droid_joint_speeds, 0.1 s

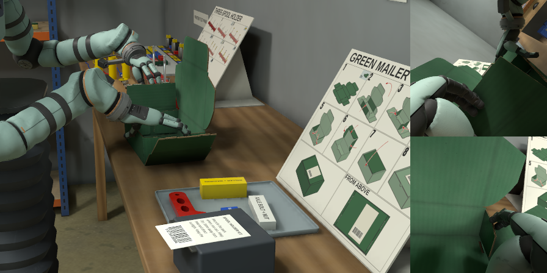R joints 2 14 -35 118 5 -74 97, 405 -65 48, 30 47 -83, 91 -40 10, 81, tips 12 -31 89, 18 110 89, 4 110 91. L joints 9 38 -15 111 101 -62 -38, 409 145 108, 26 -41 -87, -27 84 -47, 46, tips 13 -10 105, 17 -69 105, 3 -68 105. Torso joints 349. Base. Camera 284 -1376 446, 16 94 -29, 99 -17 0

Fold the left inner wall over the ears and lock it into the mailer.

[0.00, 0.01, 0.01, 0.01, 0.01, 0.00, 0.00, 0.00, 0.000, 0.000, 0.000, 0.000, 0.000, 0.000, 0.000, 0.000, 0.000, 0.22, -0.15, -0.15, -0.26, 0.20, -0.19, -0.63, 0.43, 0.000, 0.000, 0.000, 0.000, 0.000, 0.000, 0.000, 0.000, 0.000, 0.000, 0.000, 0.000, 0.00]
